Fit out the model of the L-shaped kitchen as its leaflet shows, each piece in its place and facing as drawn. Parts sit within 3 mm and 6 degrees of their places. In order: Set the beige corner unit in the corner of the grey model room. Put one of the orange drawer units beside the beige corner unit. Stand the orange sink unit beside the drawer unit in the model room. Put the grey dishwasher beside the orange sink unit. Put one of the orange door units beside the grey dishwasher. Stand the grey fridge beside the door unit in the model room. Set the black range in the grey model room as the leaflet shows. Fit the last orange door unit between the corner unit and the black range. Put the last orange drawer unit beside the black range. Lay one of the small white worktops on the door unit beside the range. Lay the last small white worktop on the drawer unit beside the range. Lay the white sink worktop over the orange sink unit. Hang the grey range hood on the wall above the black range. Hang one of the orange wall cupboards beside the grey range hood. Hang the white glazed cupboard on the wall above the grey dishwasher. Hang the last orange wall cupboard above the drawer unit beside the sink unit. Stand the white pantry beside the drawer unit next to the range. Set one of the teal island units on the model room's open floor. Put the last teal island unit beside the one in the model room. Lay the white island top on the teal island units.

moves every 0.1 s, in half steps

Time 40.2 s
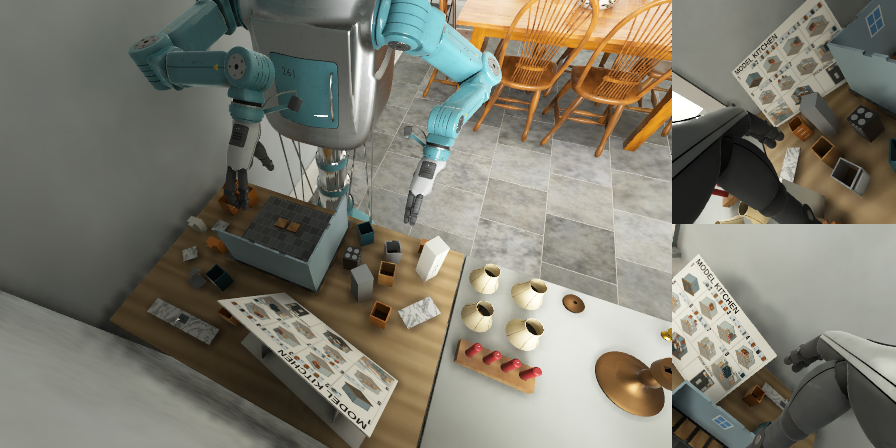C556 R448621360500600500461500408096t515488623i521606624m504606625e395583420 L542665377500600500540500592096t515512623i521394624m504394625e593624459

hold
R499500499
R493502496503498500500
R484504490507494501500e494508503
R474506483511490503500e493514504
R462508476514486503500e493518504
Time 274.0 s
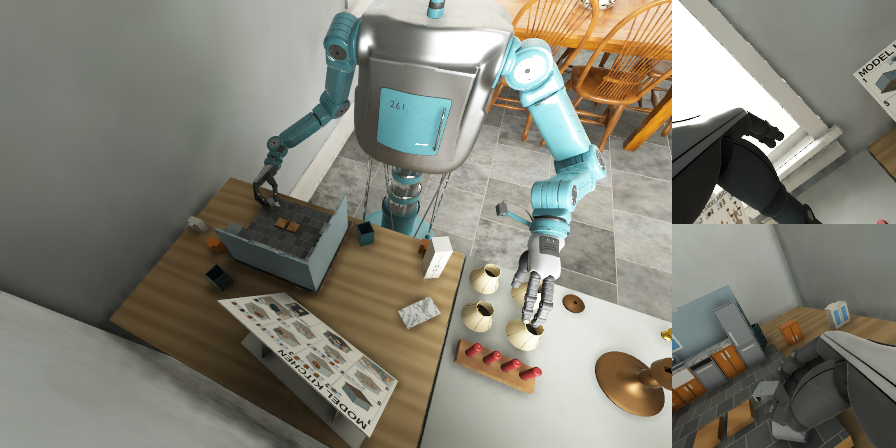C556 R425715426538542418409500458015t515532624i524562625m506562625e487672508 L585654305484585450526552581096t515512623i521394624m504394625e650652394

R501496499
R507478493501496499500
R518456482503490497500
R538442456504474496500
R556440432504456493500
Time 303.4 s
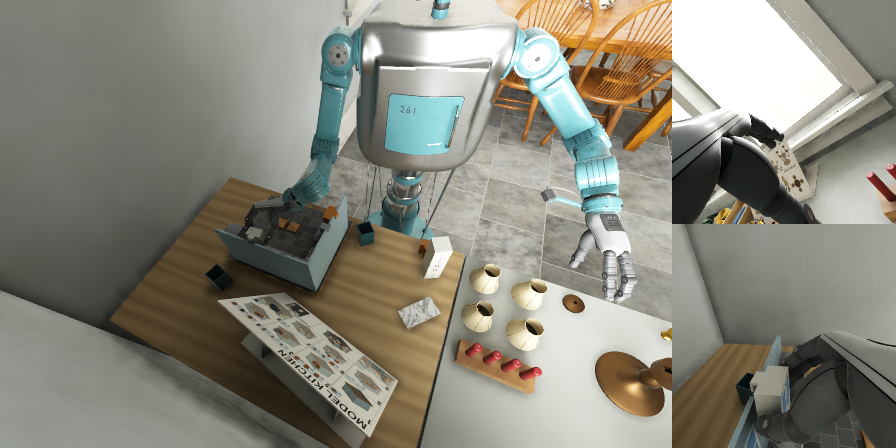C556 R432679365460570441416498554045t515515624i523575625m507575625e479675447 L624654316497585448505552585096t515512623i521394624m504394625e665652418

hold
hold
R497504494e492498497
R496508490e487496496
R496510490e490496496
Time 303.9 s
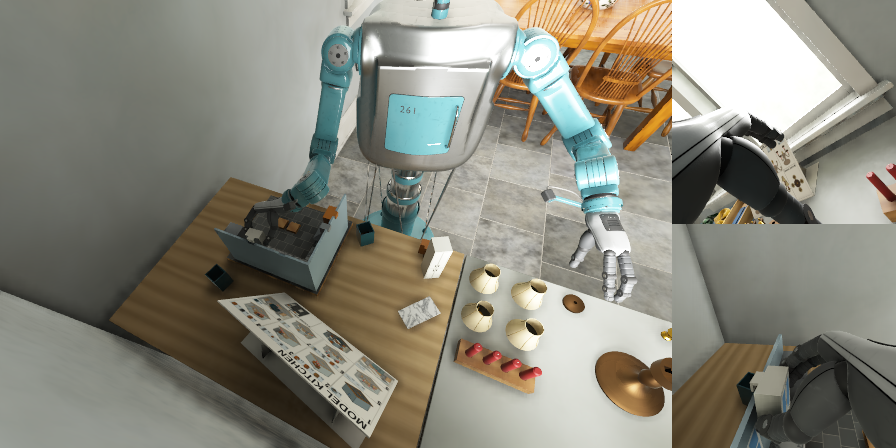C556 R431680364460570441416498554045t515515624i523575625m507575625e477674447 L624654316497585448505552585096t515512623i521394624m504394625e665652418

R497508492
R499512496
R500516497
R499518499
R499512499
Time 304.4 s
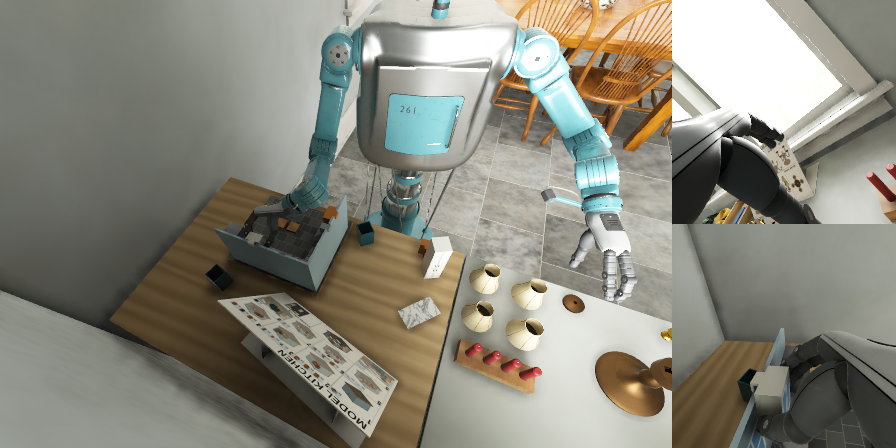C556 R431684364460570441416498554045t515515624i523575625m507575625e477674447 L624654316497585448505552585096t515512623i521394624m504394625e665652418

R497508500
R496504501
R493502501
R493502501501500504500
R496504501506500514500
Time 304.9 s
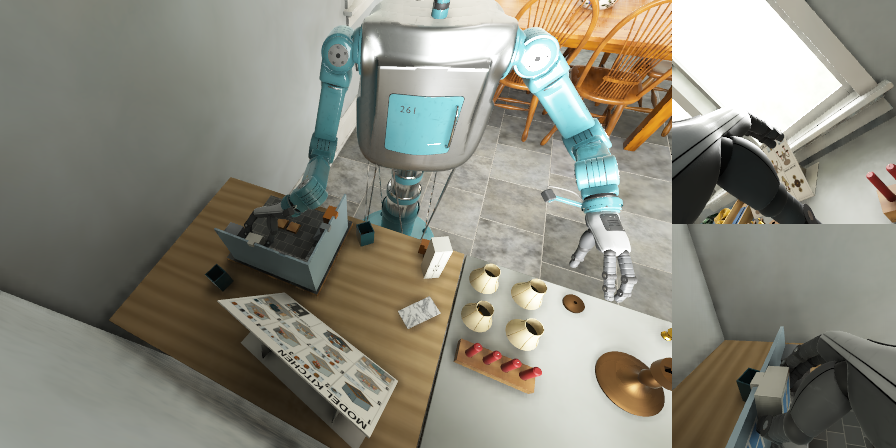C556 R430685364460570441416497554045t515515624i523574625m507574625e477674448 L624654316497585448505552585096t515512623i521394624m504394625e665652418

R497506500509500523500
R499508499509500520500
R501506499506500511500m499494499
hold
hold
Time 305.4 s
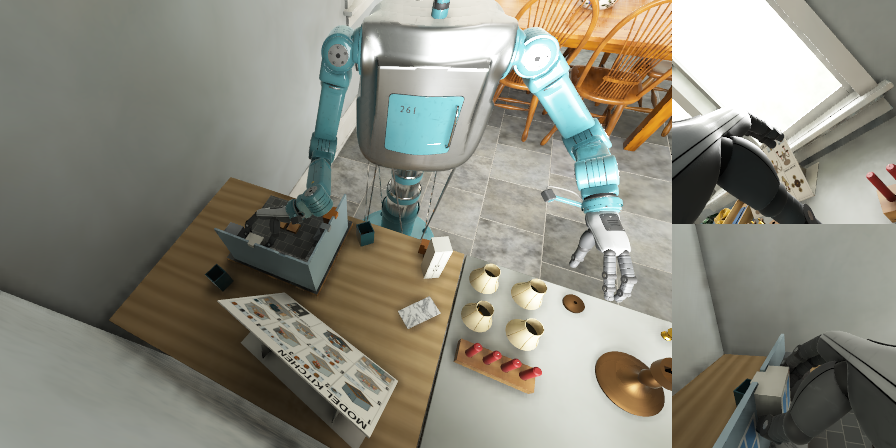C556 R430686364451567445417483553045t515515624i523574625m506575625e477674448 L624654316497585448505552585096t515512623i521394624m504394625e665652418

R500502500t501510499i500495499m500496499
R500500500t500503500i500498500m500498500
Rt500499500i500501500m500501500
R503494503t500499500m500501500
R511476508t500498500i500502500m500502500
R525454511504494501500t500498500i500502500m500502500e493500507
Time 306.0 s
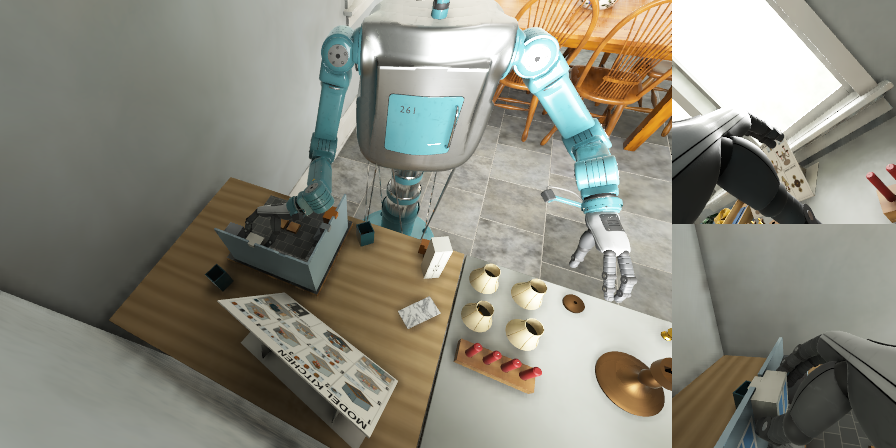C556 R431682365451568445417483553050t515513624i524578625m506577625e477674448 L624654316497585448505552585096t515512623i521394624m504394625e665652418

R554436500511476503500t500495500i500507500m500507500
R581426484518458504500t500491500i500511500m500512500
R596422474521446507500t500493500i500510500
R599424469524440510500t500496500i500505500e483488475
R596428466524440513500e477484463
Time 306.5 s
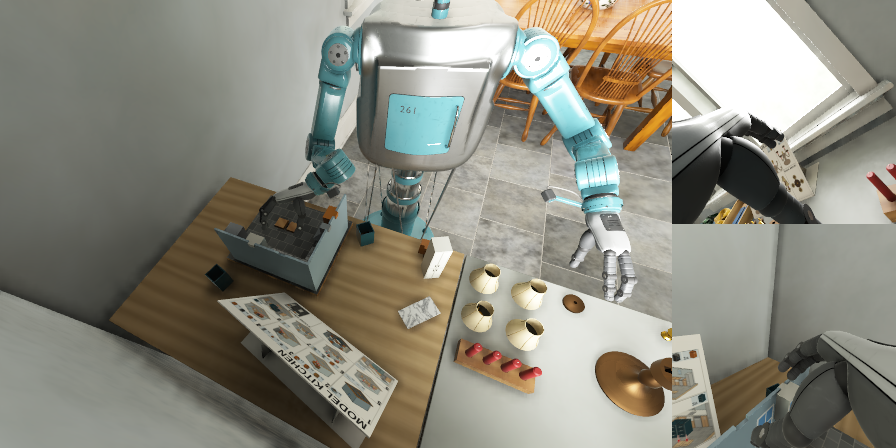C556 R455663360472576441405471509069t515505624i524589625m506589625e474673446 L624654316497585448505552585096t515512623i521394624m504394625e665652418

R595434464524438515500e483482455
R596440466524438518500e489480452
R597446470523438520500e490478451
R600456476521438521500e494478455
R603468484518438524500e497480460
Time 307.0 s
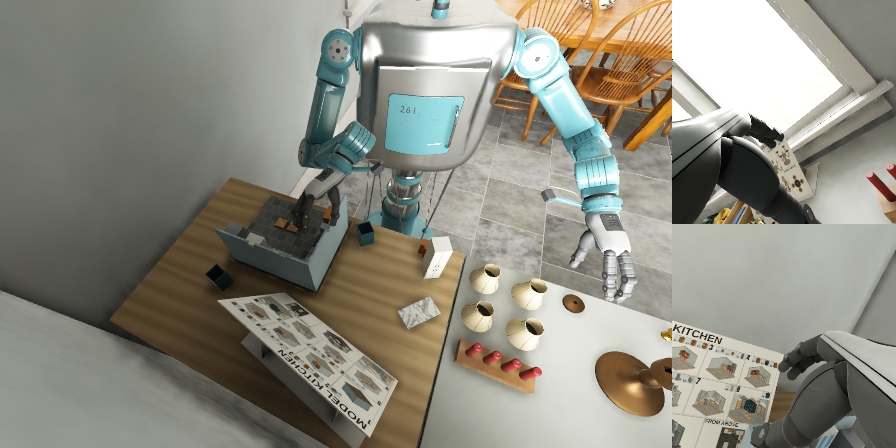C556 R482649352489584448423459451070t515505624i524589625m506589625e471668434 L624654316497585448505552585096t515512623i521394624m504394625e665652418

R606480493517438525500e499484470
R607494500514438525500e500488477
R606510507513438527500
R603524515513438527500
R599536525511438528500
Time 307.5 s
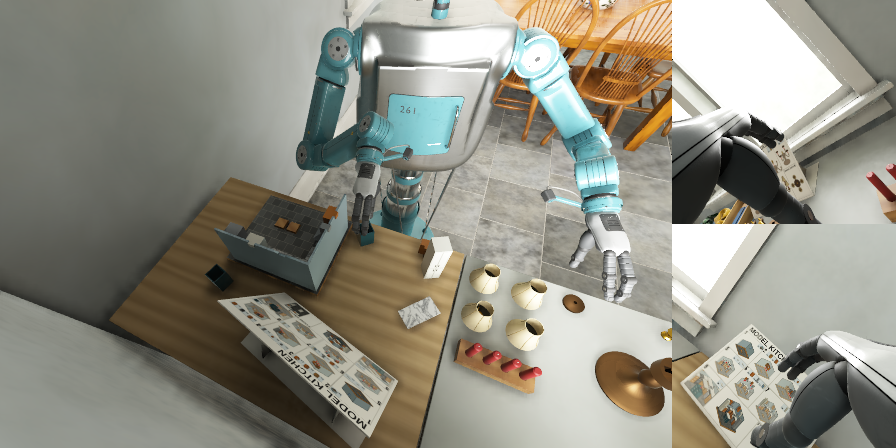C556 R510651354494589454475454415070t515505624i524589625m506589625e471665428 L624654316497585448505552585096t515512623i521394624m504394625e665652418

R595546529507438530500
R592556535504438530500e476498516
R588562539503438528500
R585568545503438528500
R585576548500438528500
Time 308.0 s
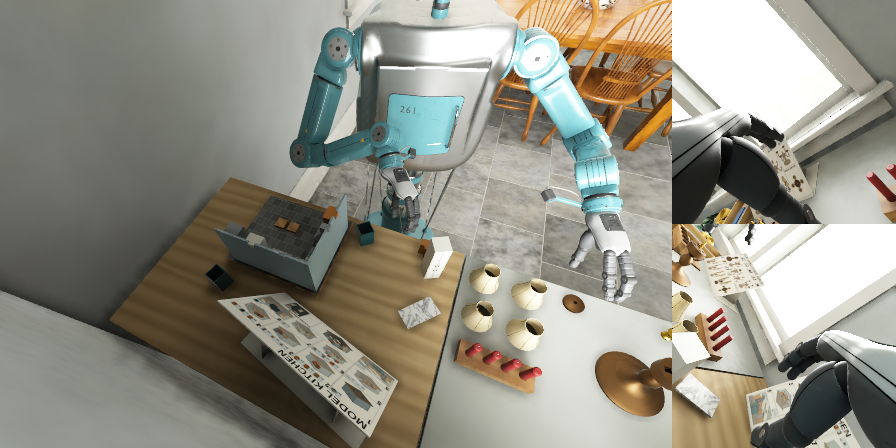C556 R534666365494589454538459417070t515505624i524589625m506589625e467665432 L624654316497585448505552585096t515512623i521394624m504394625e665652418

R584582549499438527500
R585586551497438525500
R585588551496440524500e500498494
R582592548494442523500e506498489
R574600542492446520500e510500490
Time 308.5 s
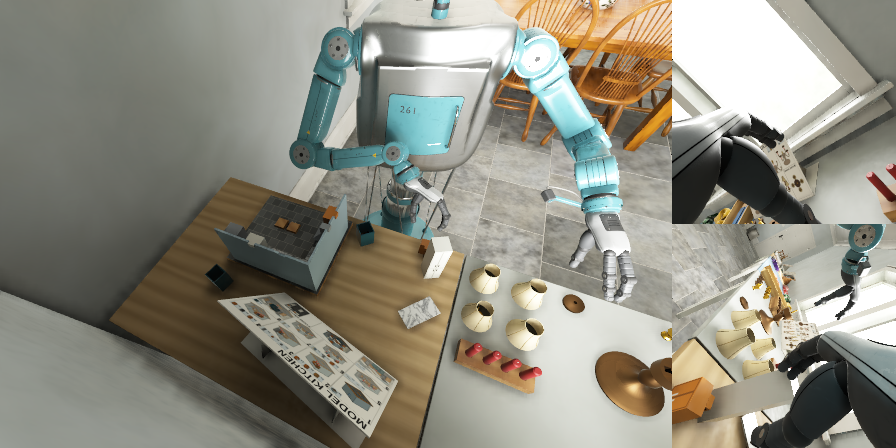C556 R557689378500585448583471453070t515505624i524589625m506589625e466665432 L624654316497585448505552585096t515512623i521394624m504394625e665652418

R561608535493450516500e511500491
R534608517494460511500e504498493
R507596499496472507500e497496494
R494560494499486504500
R497522497
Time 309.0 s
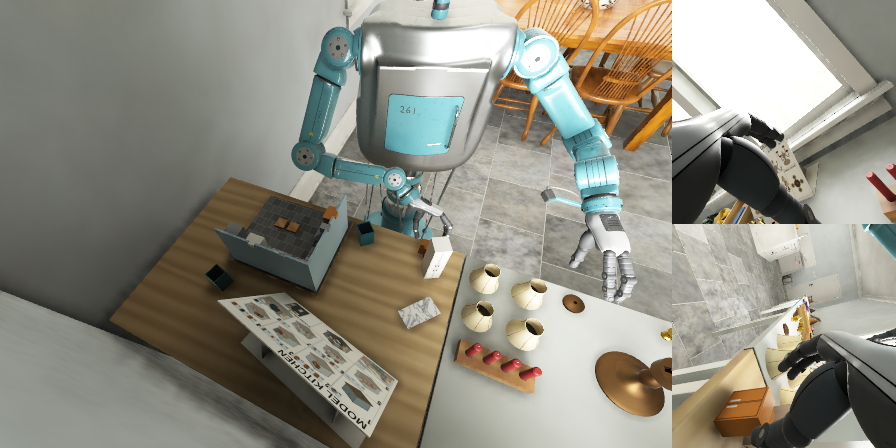C556 R563711380507583445595477478070t515505624i524589625m506589625e467665430 L624654316497585448505552585096t515512623i521394624m504394625e665652418

hold
hold
R497524489t500505500i500497500m500497500
R496546479t500507500i500495500m500495500
R497548480503500500500i500495500m500495500
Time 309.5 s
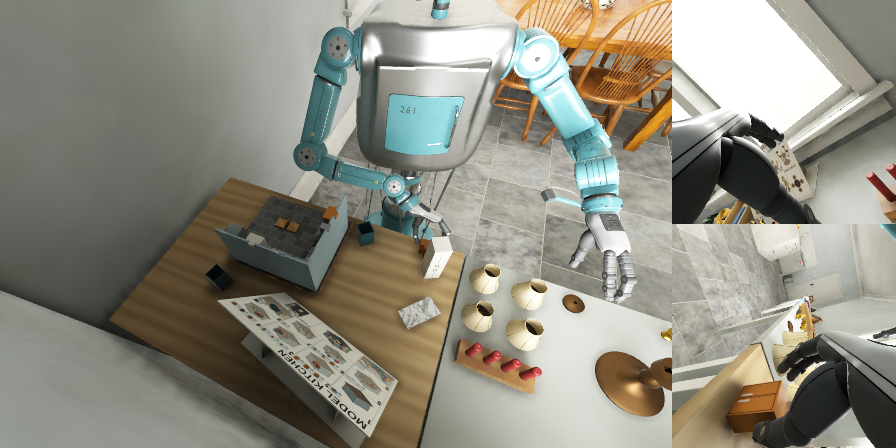C556 R562717377507584446595478477061t515509624i524585625m506586625e469665431 L624654316497585448505552585096t515512623i521394624m504394625e665652418

R496536487t500506500i500495500m500495500
R496520493500500500500i500495500m500495500
Rt500504500i500495500m500495500
Rt500504500i500495500m500495500
Rt500504500i500495500m500495500
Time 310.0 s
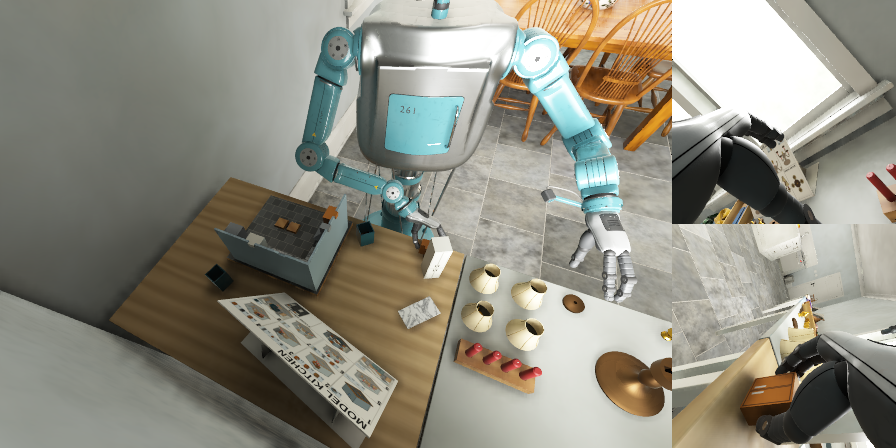C556 R562721376507584446595478477048t515515624i524578625m506578625e470666431 L624654316497585448505552585096t515512623i521394624m504394625e665652418

Rt500504500i500495500m500495500
Rt500501500i500499500m500499500
Rt501507499i500498499m500498499
Rt501513498i500496499m500496498
Rt501514498i499495499
Ri499493499m500494499
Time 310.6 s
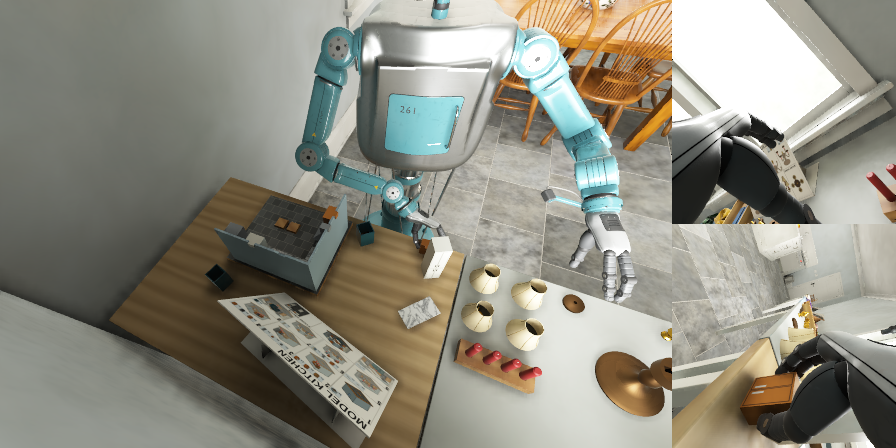C556 R562721376507584446595478477045t515517624i524577625m506577625e470666431 L624654316497585448505552585096t515512623i521394624m504394625e665652418

Rm500493499
hold
R501496499
R501470499
R500440500
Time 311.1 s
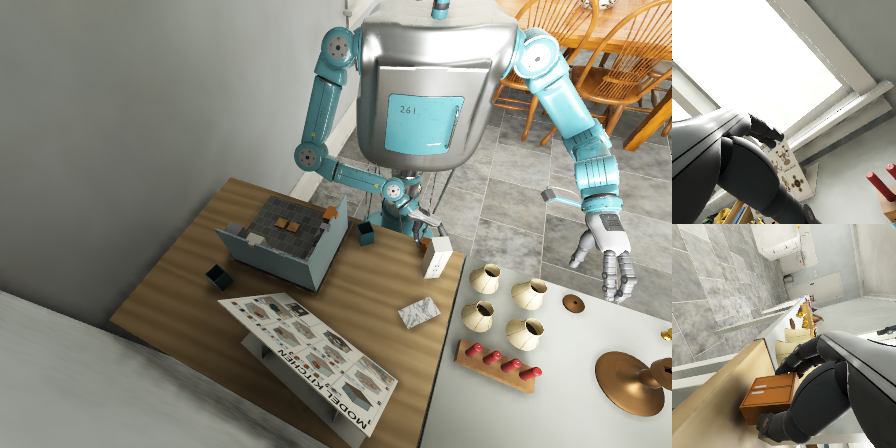C556 R562716376507584446595478477045t515517624i523576625m506576625e469665430 L624654316497585448505552585096t515512623i521394624m504394625e665652418

R497410500501502501500
R493388499501502504500
R472382494e460446455
R448386490501500504500
R426396486503502506500
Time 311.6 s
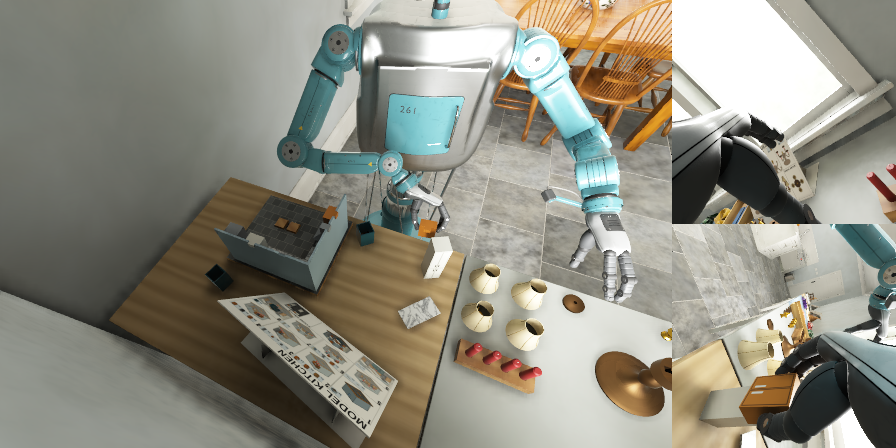C556 R554687375504585447595481476044t515517624i523576625m506576625e460653421 L624654316497585448505552585096t515512623i521394624m504394625e665652418

R415402483
R408408482501502504500
R405410479503502506500
R400416479503502506500
R395424478503502506500
